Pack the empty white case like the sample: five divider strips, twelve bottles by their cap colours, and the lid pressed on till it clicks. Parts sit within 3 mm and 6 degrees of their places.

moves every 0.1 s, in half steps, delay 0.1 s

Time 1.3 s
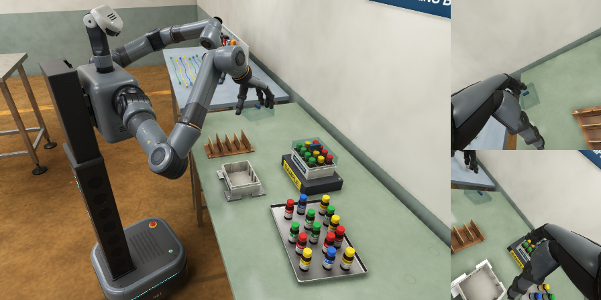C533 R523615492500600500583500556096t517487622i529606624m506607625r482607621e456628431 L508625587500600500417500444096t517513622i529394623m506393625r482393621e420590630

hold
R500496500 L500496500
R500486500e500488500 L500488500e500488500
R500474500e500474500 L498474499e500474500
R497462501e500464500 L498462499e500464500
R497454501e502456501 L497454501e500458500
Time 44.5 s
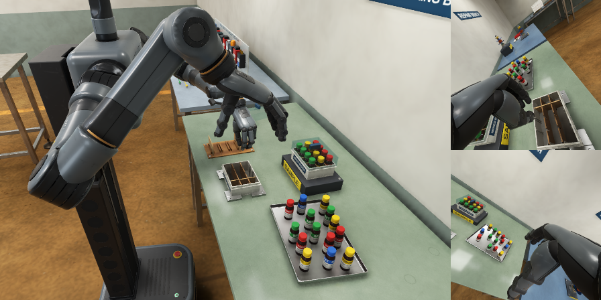C533 R510575383500600501600500508096t517487622i529606623m506607625r482607621e421587362 L514652494500600494448505586016t517470624i525437624m506437624r487460566e453613592

L497520563501462503500
L497528563501462503500
L499534563504462501500
L499532563504462501500
L498532561502462501500
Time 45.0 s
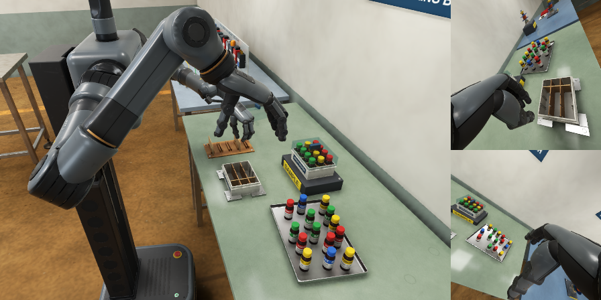C533 R510574383500600501600500508096t517487622i529606623m506607625r482607621e421587362 L514657513500600496419503559016t517470624i525437624m506437624r487460567e436616599

L498532561502462501500
L499532563502462501500
L499532563502462501500
L499532563502462501500
L497532563504464501500
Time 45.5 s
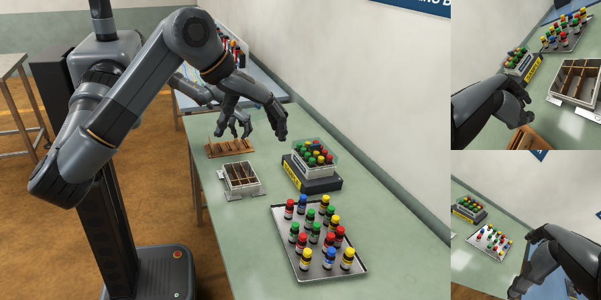C533 R510575383500600501600500508096t517487622i529606623m506607625r482607621e421587362 L514666530501600497404501526016t517470624i525437624m506437624r487460567e423620600

L499532563504462501500
L500532561502462501500
L498532561501462503500e476508496
L498530559501464503500
L499526551502470501500
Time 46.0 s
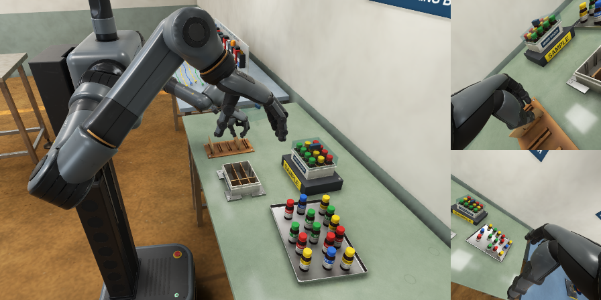C533 R510575383500600501600500508096t517487622i529606623m506607625r482607621e421587362 L514674547500600499400500491016t517470624i525437624m506437624r487460567e416623599

L498520535502478501500
L500508519502488501500
L500502506
hold
hold
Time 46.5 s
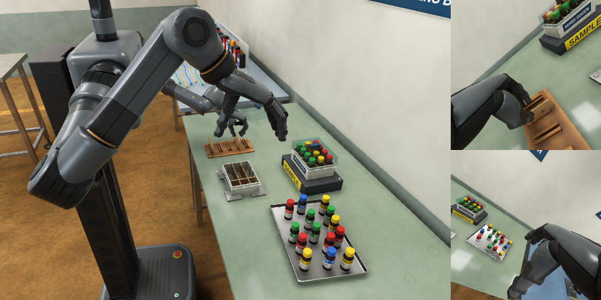C533 R510575383500600501600500508096t517487622i529606623m506607625r482607621e421587362 L514678554499600499403499477016t517470624i525437624m506437624r487460567e414624598

hold
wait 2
L501510498t500495500i500504500m500504500
L501520498501502498500
L500524500t500495500i500504500m500504500
L498524499t500496500i500505500m500504500
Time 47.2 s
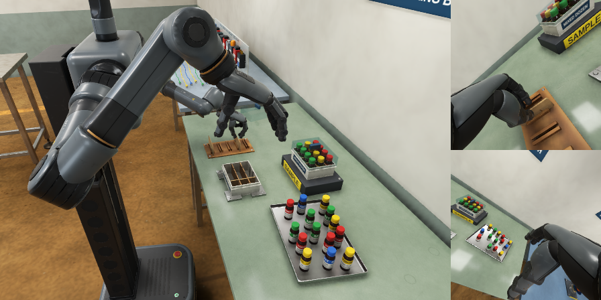C533 R510575383500600501600500508096t517487622i529606623m506607625r482607621e421587362 L514681553500600500402500478007t517465624i525441624m506441624r487460567e413625597

L500520500t500496500m500504500
L500512500t500496500i500505500m500504500
Lt500495500i500505500m500504500
L500500500t500501500i500501500m500502500
L500498500t500495498i500502499m500501499
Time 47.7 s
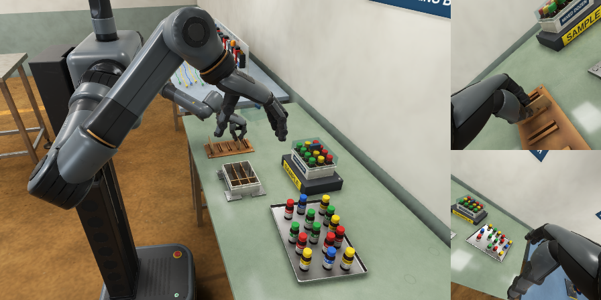C533 R510575383500600501600500508096t517487622i529606623m506607625r482607621e421587362 L514684553500600500402500478000t517462624i524446625m506445625r487460567e413626596

L500494500t501489496i500504498m500503498r500500497
L500474500t502485494i500506497m500504497
L499452497500502500500t502487495r500500497
L500432481500514500500i499507498m500505498r500500497e514476522
L501422462500526500500t501489496i499508497m500506498r500500497e523470525
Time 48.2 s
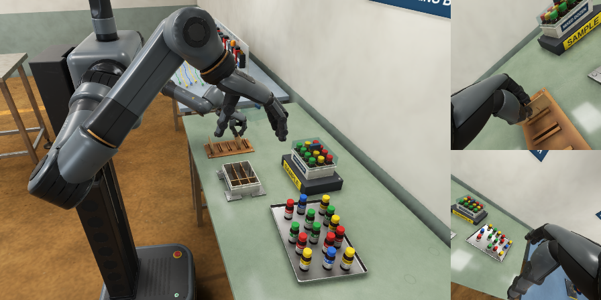C533 R510575383500600501600500508096t517487622i529606623m506607625r482607621e421587362 L514674552500600500402500482000t517460623i524445625m506445624r487460563e414623599

L500422451500532500500r500500497e528470523
L500426447500536500500
L500428447500536500500t502488496r500499497
L500432447500536500500
L500444447500536500500
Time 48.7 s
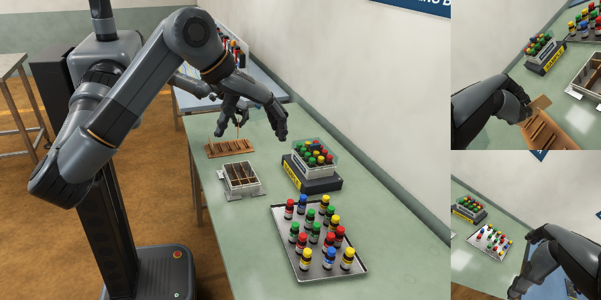C533 R510575383500600501600500508096t517487622i529606623m506607625r482607621e421587362 L514656539501600500401501511000t517460623i524446624m506446624r487459559e421617603

L500460447500536500500r500499499
L500482447500536500500
L500502447500536500500
L501516448500536500500
L501524448500536500500
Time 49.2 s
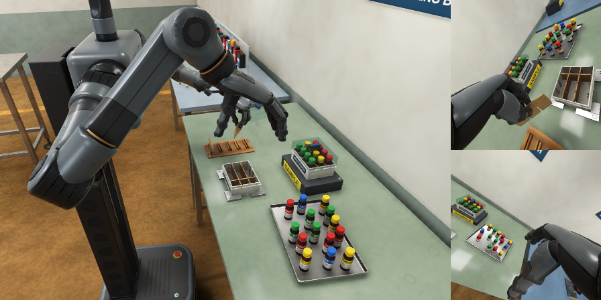C533 R510575383500600501600500508096t517487622i529606623m506607625r482607621e421587362 L513651523501600501412500547000t517460623i524446624m506446624r487458557e432614602

L500526447498536499500
L500526447498536499500
L500526447500538500500
L500526447500536500500
L500526447500536500500
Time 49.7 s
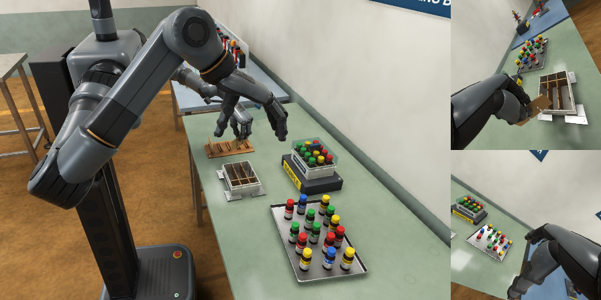C533 R510575383500600501600500508096t517487622i529606623m506607625r482607621e421587362 L513658509501600500433500574000t517460623i524446624m506446624r487458557e441616597

L500526447500536500500
L500526447500536500500
L500526447498536499500
L499526449498536499500
L498524451500534500500
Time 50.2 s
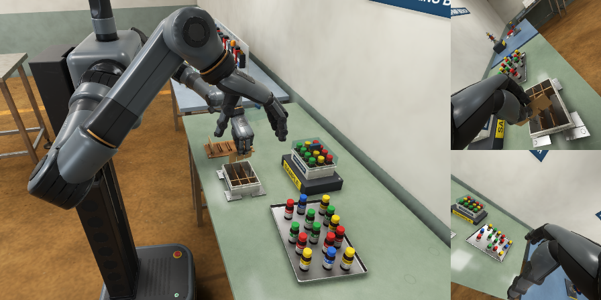C533 R510575383500600501600500508096t517487622i529606623m506607625r482607621e421587362 L513665496501600500459500591000t517460623i524446624m506446624r487458557e450616591

L500520458500528500500
L500514470500520500500
L499508485500510500500
hold
hold
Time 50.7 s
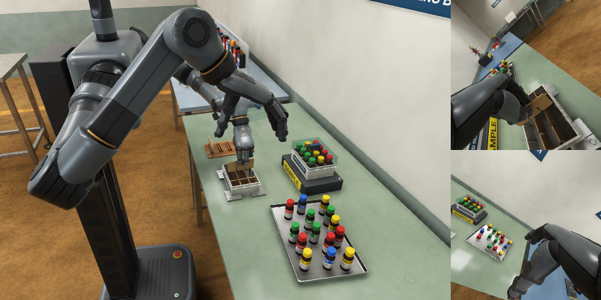C533 R510575383500600501600500508096t517487622i529606623m506607625r482607621e421587362 L513669487501600500478500597000t517460623i524446624m506446624r487458557e458616584

hold
hold
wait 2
L498502499494502498500
L497506501491504497500
L497510501491502497500
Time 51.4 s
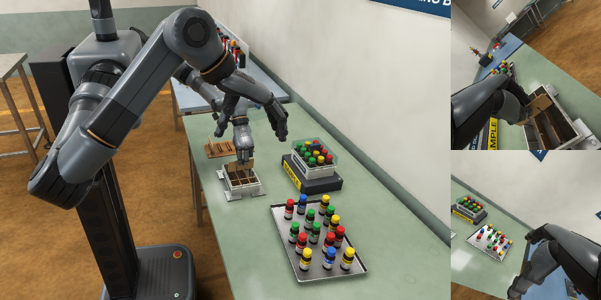C533 R510575383500600501600500508096t517487622i529606623m506607625r482607621e421587362 L513669487502600499478502598000t517460623i524446624m506446624r487458557e457617584

L497514501491502497500
L498520499
L500524500
L500534500
L500544500
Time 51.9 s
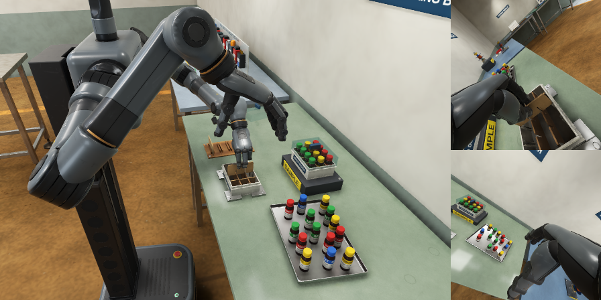C533 R510575383500600501600500508096t517487622i529606623m506607625r482607621e421587362 L512674487504600492480508598000t517460623i524446624m506446624r487458557e454619585

L500546500
L500540500
L500522500
hold
hold
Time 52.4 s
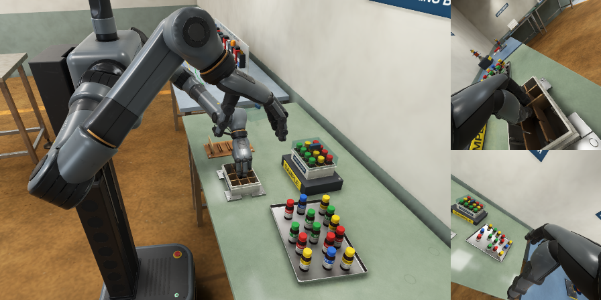C533 R510575383500600501600500508096t517487622i529606623m506607625r482607621e421587362 L512684487504600492480508598000t517461623i524446624m506446624r487458557e453622583

L500502500t502491497i500505498m500504498r500499499
Lt501497499i500502499m500501499r500500499
L500502500t500501500i500499500m500499500r500501500
L500502500t500501500i500499500m500499500r500501501
Lt500502500i500498500m500498500
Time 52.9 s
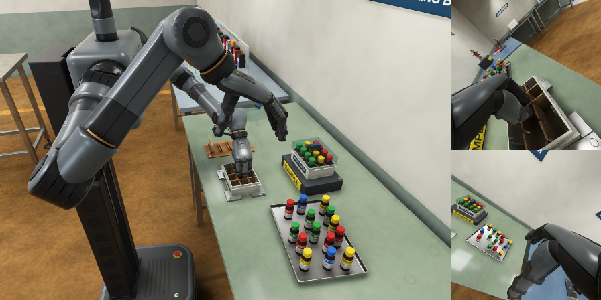C533 R510575383500600501600500508096t517487622i529606623m506607625r482607621e421587362 L512684487504600492480508598000t517462623i524445624m506445624r487458557e453622583

L498496499t500502500i500498500m500497500
L497476501t500506500i501493500m500493500r500500501
L499454504500502500500i501492500r500501505
L494436511500508500500i501493500r500501505
L490428522500516500500t500502500i500498500r500501506
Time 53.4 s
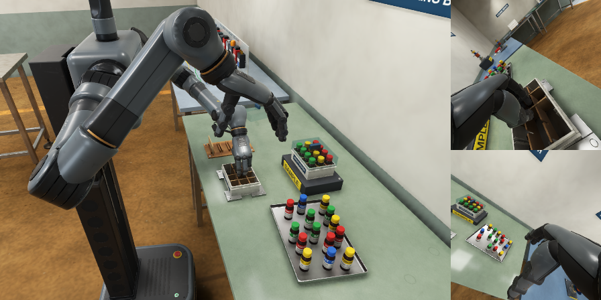C533 R510575383500600501600500508096t517487622i529606623m506607625r482607621e421587362 L512679487504600492480508598012t517467623i525438624m506439624r487459559e454620584

L483436536502526501500r500500505
L478448545503534499500
L474454550503538499500
L476458551502538501500
L476464551502538501500
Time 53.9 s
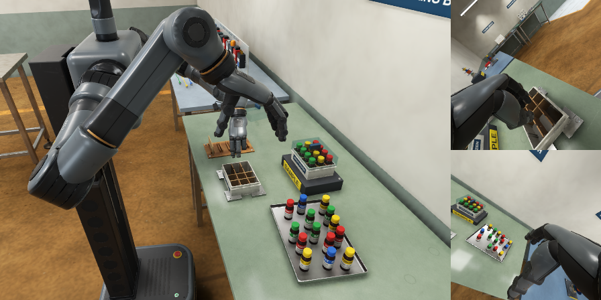C533 R510575383500600501600500508096t517487622i529606623m506607625r482607621e421587362 L507662499503600493509507599015t517469623i525436624m506437624r487459566e455607595

L474472550502538501500
L476488551504538501500
L476502551504538501500
L476516551502538501500
L476524551502538501500
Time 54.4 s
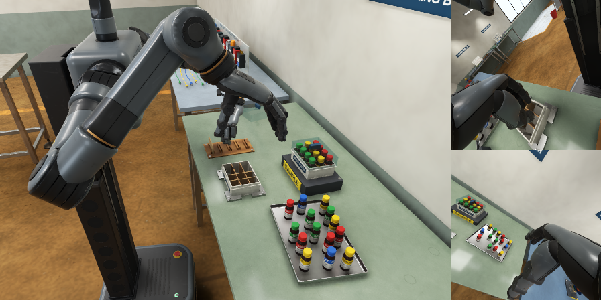C533 R510575383500600501600500508096t517487622i529606623m506607625r482607621e421587362 L500658512501600494543505590015t517469623i525436624m506437624r487459566e453602600

L476528551503538499500
L476528551504536499500
L474528550504536501500
L475528548502536501500
L476528549503536499500
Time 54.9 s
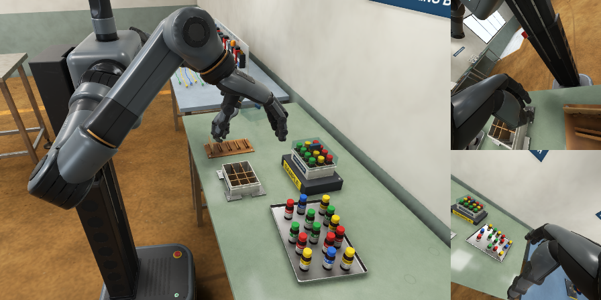C533 R510575383500600501600500508096t517487622i529606623m506607625r482607621e421587362 L494665525500600496569503573015t517469623i525436624m506437624r487459566e451601601

L476528551504538499500
L476528551504538499500e498490506
L475528548503536499500
L475528548503536499500
L475526548504536499500
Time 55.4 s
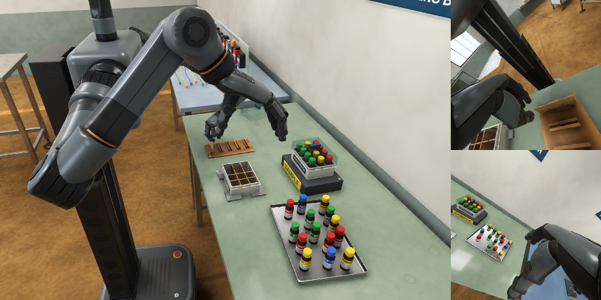C533 R510575383500600501600500508096t517487622i529606623m506607625r482607621e421587362 L487673540500600498591501542015t517469623i525436624m506437624r487459566e448599603

L480520540502528501500
L486516527502520501500
L495510515503512499500
hold
hold
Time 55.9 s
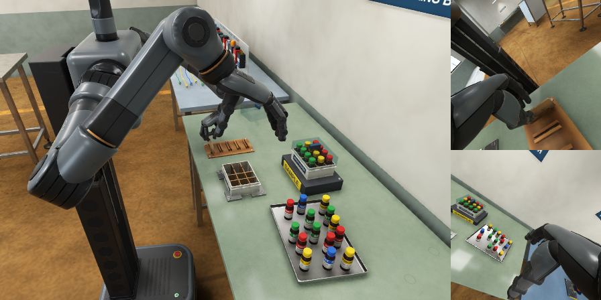C533 R510575383500600501600500508096t517487622i529606623m506607625r482607621e421587362 L483678548500600499597500523015t517469623i525436624m506437624r487459566e447599604

L500498500
hold
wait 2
L496512499t500496500i500504500m500504500
L492522499500498500500
L494526500t500496500i500504500m500504500
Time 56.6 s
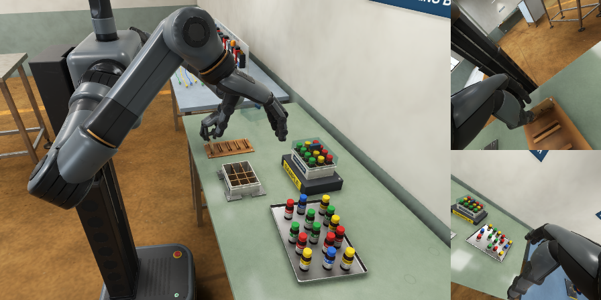C533 R510575383500600501600500508096t517487622i529606623m506607625r482607621e421587362 L483679548500600500597500522014t517468623i525437624m506438624r487459566e447600604

L498524499t500496500i500504500m500504500
L499518497t500496500i500504500m500504500
L500512500t500496500i500504500m500504500
Lt500496500i500504500m500505500
L500500500t500501500i500504500m500499500
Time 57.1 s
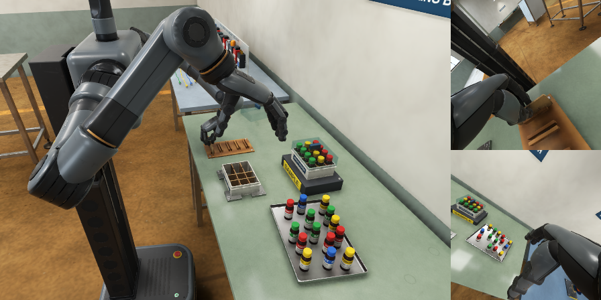C533 R510575383500600501600500508096t517487622i529606623m506607625r482607621e421587362 L482684547500600500597500523001t517462624i524444624m506444624r487459566e447602603

L500498500t500497499i500501500m500501499
L500494500t501492497i500502499m500503498r500500498
L500474500t502487496i500504498m500506498r500500497
L501450498500498500500t502487495i500505497m500506497
L507426487500488500500i500506498r500500497
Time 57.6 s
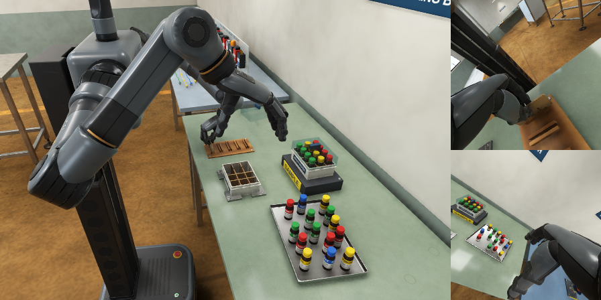C533 R510575383500600501600500508096t517487622i529606623m506607625r482607621e421587362 L482680547500600500597500523000t517461623i524445625m506446624r487459564e446600604

L514410473500478500500t501488496r500500497
L521402465500470500500
L521406463499466502500i499507497m500505498r500500497e510464508
L523418459499464502500
L525436460500464500500
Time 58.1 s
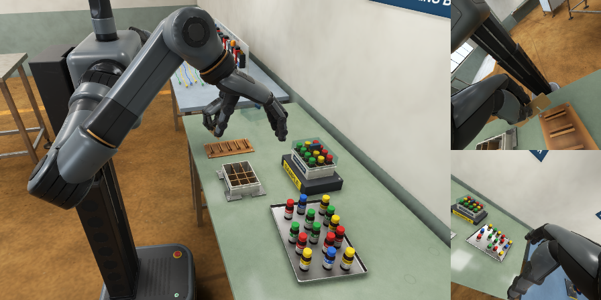C533 R510575383500600501600500508096t517487622i529606623m506607625r482607621e421587362 L486656539500600500589500546000t517460623i524445624m506446624r487459560e448591607

L525464460500464500500r500499498
L523490457497462501500
L523510457497462501500
L525520460498464499500r500499499
L525524460499464497500
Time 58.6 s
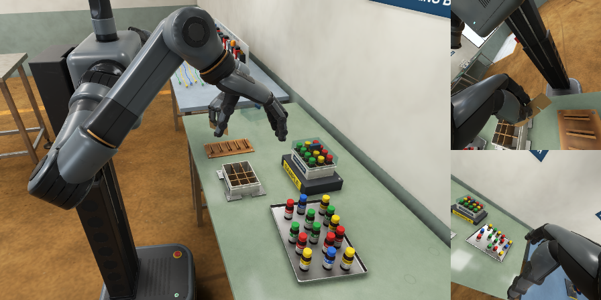C533 R510574383500600501600500508096t517487622i529606623m506607625r482607621e421587362 L492650529500600500570500572000t517460623i524445624m506446624r487458558e450592605

L523524459499464497500
L523524457498464499500
L523524457500462500500
L523524459500462500500
L523524459499464497500
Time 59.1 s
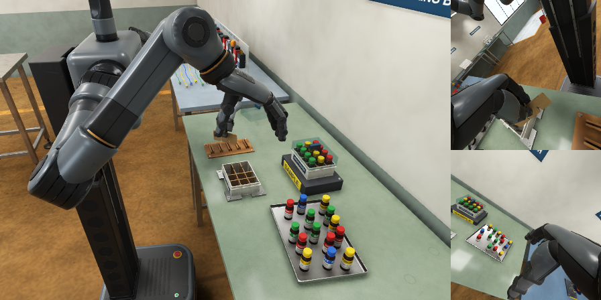C533 R510575383500600501600500508096t517487622i529606623m506607625r482607621e421587362 L499657516500600500538500593000t517460623i524445624m506446624r486458557e452599601

L525524460499464497500e507514487
L523524459501464498500
L523522459501464498500
L523524457499464497500
L523524459499464497500
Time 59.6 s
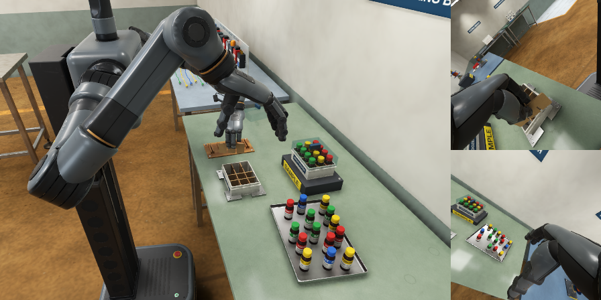C533 R510575383500600501600500508096t517487622i529606623m506607625r482607621e421587362 L505663506500600500508500600000t517460623i524445624m506446624r486458557e454603598

L522522461498464499500
L518518468498470499500
L512514477501480498500
L507508487501490498500
hold
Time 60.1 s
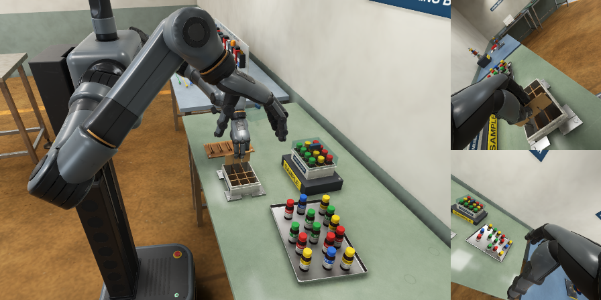C533 R510575383500600501600500508096t517487622i529606623m506607625r482607621e421587362 L510668497501600500479500598000t517460623i524445624m506446624r486458557e455610592

hold
hold
hold
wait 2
L497504501496502499500
L497508501492504497500
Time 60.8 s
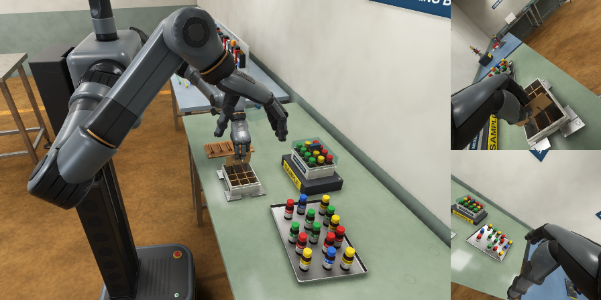C533 R510575383500600501600500508096t517487622i529606623m506607625r482607621e421587362 L511669496501600499478501598000t517460623i524445624m506446624r486458557e455611592

L497510501489506496500
L497512501491506497500
L497518501494504498500
L498524499496502499500
L498534499
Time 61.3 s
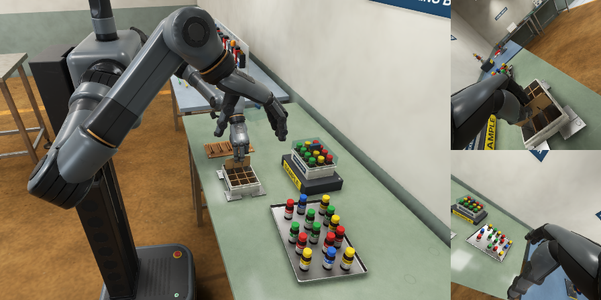C533 R510575383500600501600500508096t517487622i529606623m506607625r482607621e421587362 L510674496504600492483509598000t517460623i524445624m506446624r486458557e452613593

L500542500
L500546500
L500542500
L500526500
hold
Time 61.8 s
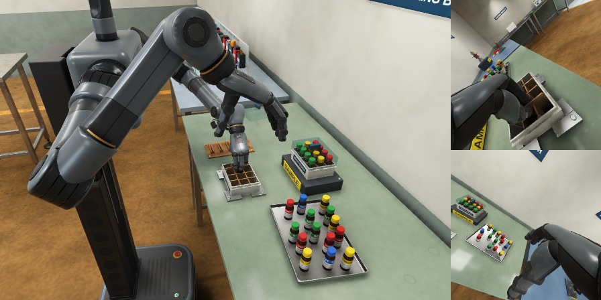C533 R510575383500600501600500508096t517487622i529606623m506607625r482607621e421587362 L510684496504600491483509598000t517460623i524445624m506446624r486458557e451616590

hold
hold
hold
Lt501494498i500503499m500503499
L499502502t500501500i500501500m500501500
Li500499500m500499500
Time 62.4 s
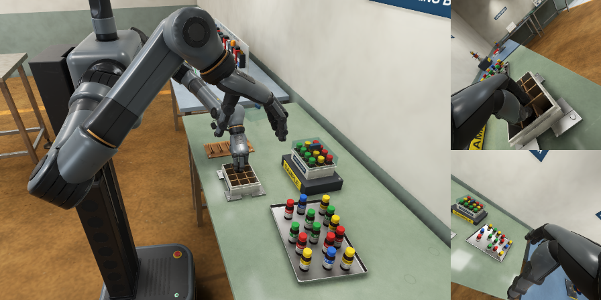C533 R510575383500600501600500508096t517487622i529606623m506607625r482607621e421587362 L510684496504600491483509598000t517460623i524445624m506446624r486458557e451616590

L500502500t500501500i500498500m500498500
Lt500502500i500497500m500497500
L498496499t500503500i500497500m500497500
L498476499t500508500i501490500m500491500r500501504
L500454500t500508500i501489500r500501505
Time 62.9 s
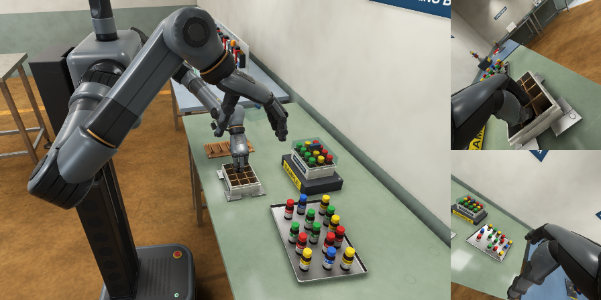C533 R510575383500600501600500508096t517487622i529606623m506607625r482607621e421587362 L510684496504600491483509598004t517464623i524443624m506442625r486458557e451616590

L509432510502494501500i501489500r500501505
L520418522501486503500i500497500r500501505
L535416538503478503500i500502500r500501505
L548420551505470504500
L555422555505466504500
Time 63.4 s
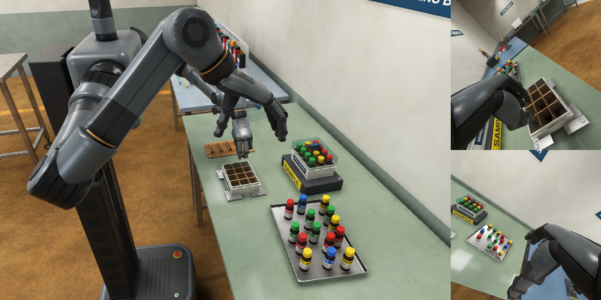C533 R509575383500600501600500508096t517487622i529606623m506607625r482607621e421587362 L516664502503600494470507595021t517471623i525433624m506435625r487460566e452608597

L555424555503464503500
L554424557503464503500
L551426554504466506500e509458516
L542438544505472504500
L531456532504480501500
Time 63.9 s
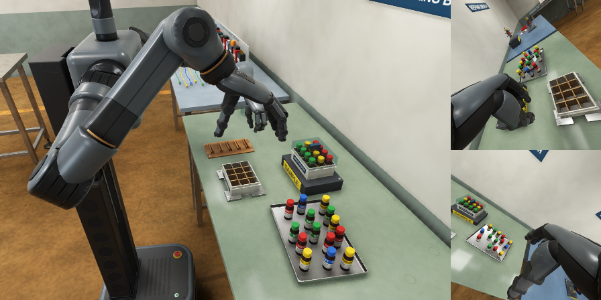C533 R510575383500600501600500508096t517487622i529606623m506607625r482607621e421587362 L529645516501600498443502582020t517471623i525434624m506435625r487460566e453600600

L517478517502490501500
L506492506
L500498500500500500500
hold
hold
Rr500499500
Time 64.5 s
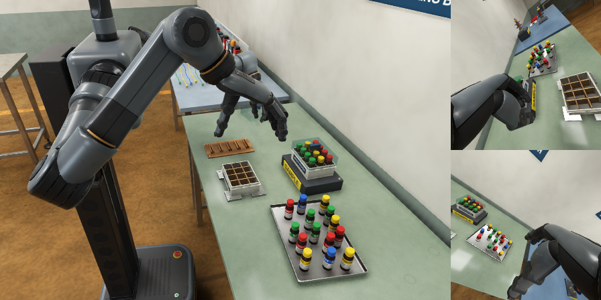C533 R510575383500600501600500508096t517487622i529606623m506607625r482607621e421587362 L533639520500600499436500577020t517471623i525434624m506435625r487460566e454596601

Rr502480501
Rr504449488
Rr505439458
Rr503460449
Rr500486462
hold
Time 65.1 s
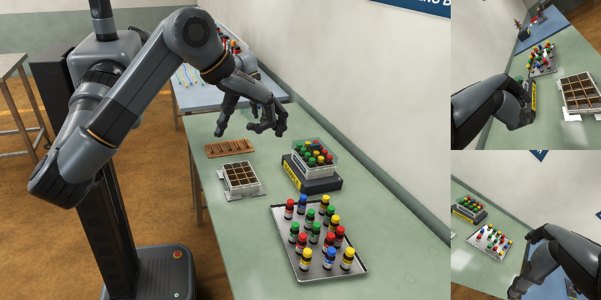C533 R510575383500600501600500508096t517487622i529606623m506607625r487541583e421587362 L533639520500600499436501577020t517471623i525434624m506435625r487460566e454596601

Rr500500495
R502504501t500503501i500498501m500497500
R510524508t500508502i499492501m500492500r500500499
R520548516t500512502i499489501m500488500
R532570524t500510501i499488500m500488500
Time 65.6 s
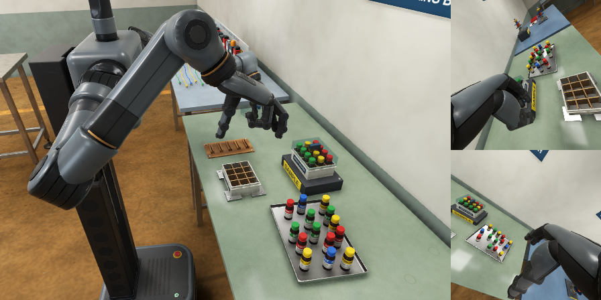C533 R511578384500600501600500508091t517493623i528600625m506601625r487540567e421588362 L533639520500600499436501577020t517471623i525434624m506435625r487460566e454596601

R539586528t500511500i499489500m500488500
R542592532t500509500i499488500m500488500
R542594532t500510500i499488500m500488500
R542594532t500510500i500495500m500490500e500498500
R542592532501498498500t500509500i500495500m500495500e503496499
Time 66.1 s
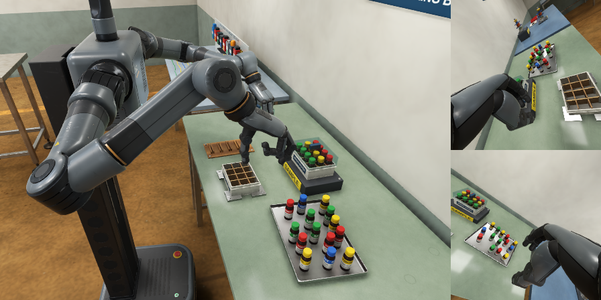C533 R522602391499600500600501508056t517509624i527581625m506582625r487540567e420590363 L533639520500600499436500577020t517471623i525434624m506435625r487460566e454596601

R542594532t500501500e513494498
R542594532t501514498i499489499m500491498r500500498e523496500
R544592532t500502500i500499500m500499500r500501500
R544592532t500510498i500496499m500495499r500500499
R544594532t499496500i500504500m500504501r500500501
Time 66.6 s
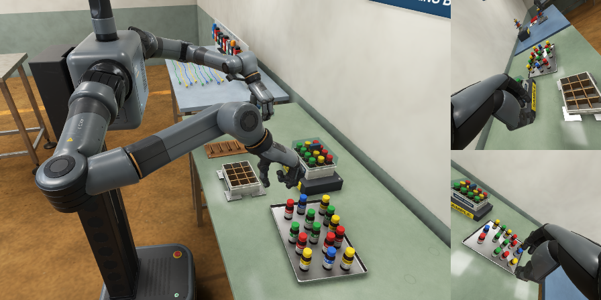C533 R532625399499600500600501509036t518521623i526573624m506574624r487540566e425589362 L533639520500600499436501577020t517471623i525434624m506435625r487460566e454596601

R544594530
R544592530
R544592530m500501500
R544592532
R542590532501500498500
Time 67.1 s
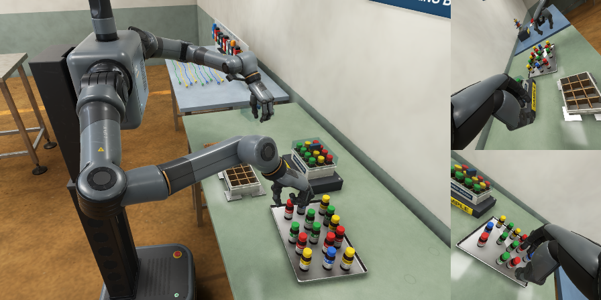C533 R543651406499600500600501509043t516517623i526577624m506577625r487540567e437600367 L533639520500600499436500577020t517471623i525434624m506435625r487460566e454596601

R535574527
R525554519
R514528509
hold
hold
